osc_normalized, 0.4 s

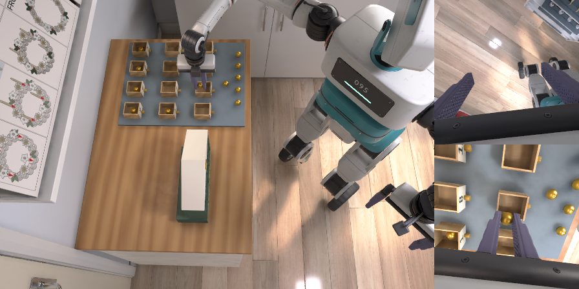R 398 -463 935, -1 1 -100, -74 68 1, 21. L 377 315 1184, 0 0 -100, 0 -100 0, 128. Base. Camera 801 175 2126, -23 -31 -92, -76 65 -3

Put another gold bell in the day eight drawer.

[0.365, -0.405, -0.012, 0.000, 0.000, 0.000, 1.00, 0.000, 0.000, 0.000, 0.000, 0.000, 0.000, -1.00, 0.000, 0.000, 0.000]
